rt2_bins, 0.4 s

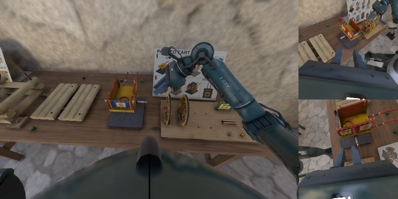R 457 -32 222, 5 64 -77, 100 -7 0, 22. L 324 384 371, 49 -59 -64, -77 -64 -1, 32. Base. Head 0 48. Camera 108 0 543, 67 0 -74, 0 -100 0

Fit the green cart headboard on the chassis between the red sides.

0 137 57 115 129 127 128 204 128 128 128 128 128 128 181 128 128 128 128 128
